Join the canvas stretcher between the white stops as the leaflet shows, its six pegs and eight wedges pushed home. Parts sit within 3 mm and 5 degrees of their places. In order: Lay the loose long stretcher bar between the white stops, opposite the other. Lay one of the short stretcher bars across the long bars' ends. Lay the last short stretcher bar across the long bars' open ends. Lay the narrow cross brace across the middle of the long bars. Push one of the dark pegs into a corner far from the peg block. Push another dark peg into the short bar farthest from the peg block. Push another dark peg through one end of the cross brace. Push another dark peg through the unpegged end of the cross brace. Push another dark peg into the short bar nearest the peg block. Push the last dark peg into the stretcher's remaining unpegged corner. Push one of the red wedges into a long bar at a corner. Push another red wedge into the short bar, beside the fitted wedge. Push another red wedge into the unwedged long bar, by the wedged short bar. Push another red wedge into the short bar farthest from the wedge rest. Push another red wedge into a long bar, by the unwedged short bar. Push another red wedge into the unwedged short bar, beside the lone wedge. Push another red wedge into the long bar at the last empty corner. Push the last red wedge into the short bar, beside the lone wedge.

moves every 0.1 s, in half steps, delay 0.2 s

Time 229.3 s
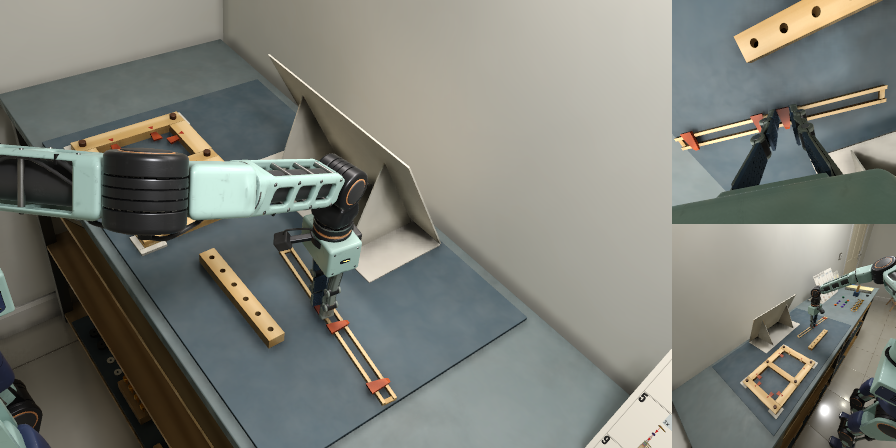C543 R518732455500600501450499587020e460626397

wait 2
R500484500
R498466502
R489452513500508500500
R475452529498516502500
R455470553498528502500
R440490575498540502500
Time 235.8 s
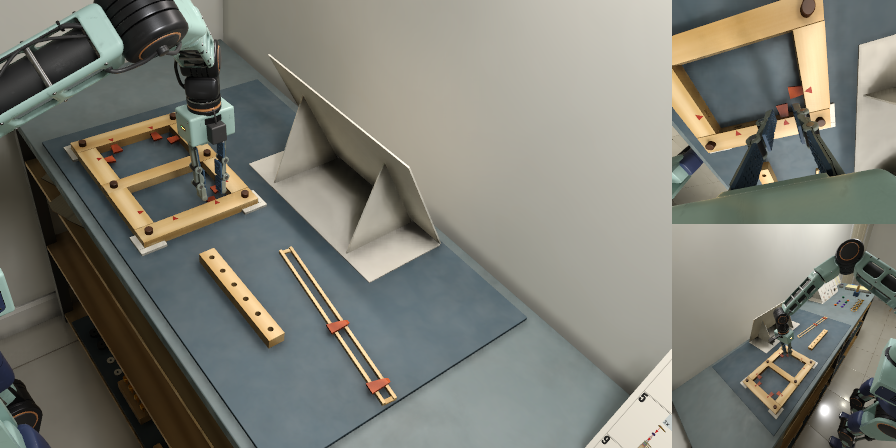C543 R459727523505600493579500561031e449605458

R563492415502540502500
R572500404502544502500
R572500402502544502500
R574500400502546502500
R574500400502546500500
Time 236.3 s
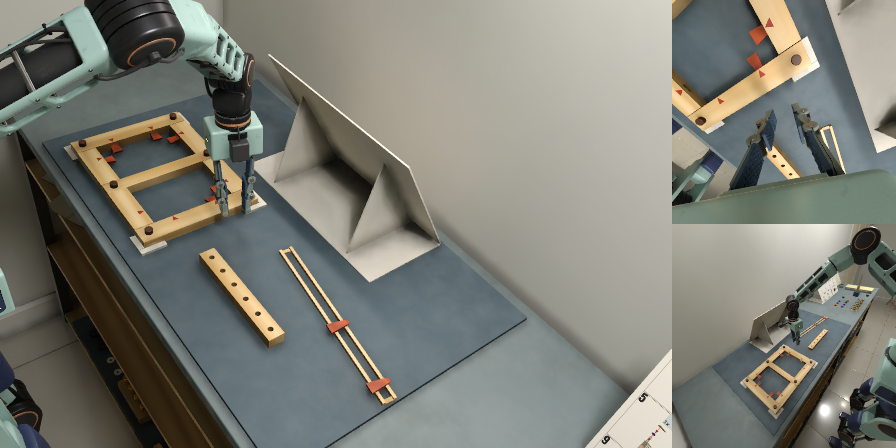C543 R475722502502600494595500533031e451599442

R576500399502546500500
R574500402502544500500
R572500402500544500500
R572500400500544500500
R574500402502546500500
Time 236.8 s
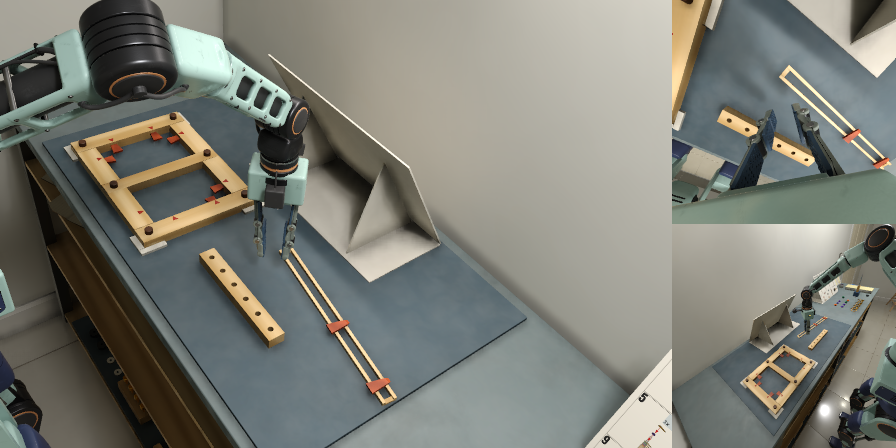C543 R496722474499600496599500489031e453598424

R574500402502546498500
R572500402502544498500
R572500402502544498500e506522465
R574500400502544498500
R574500402502544498500
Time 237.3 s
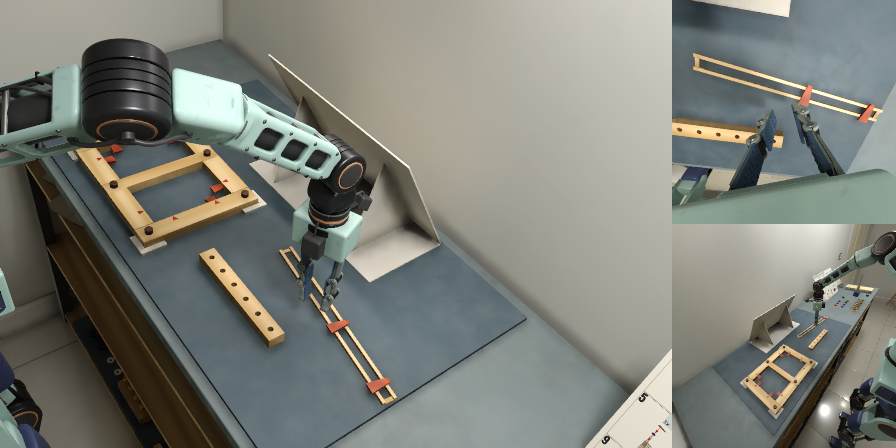C543 R518722444498600499583501445031e455605408

R572502402500544496500
R567504410500542496500e513552468
R554514426500536498500
R542528443500526498500
R523534471500514498500
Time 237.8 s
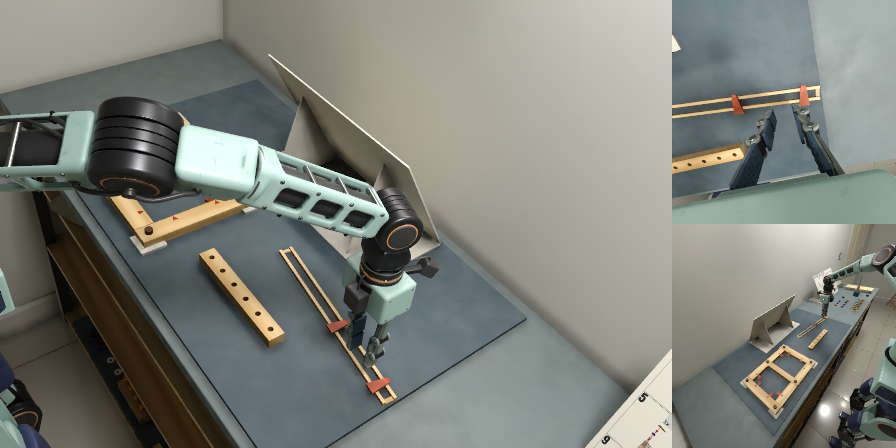C543 R536723421499600501558501418031e458615401

R509532491
R502518500
hold
hold
R500508500
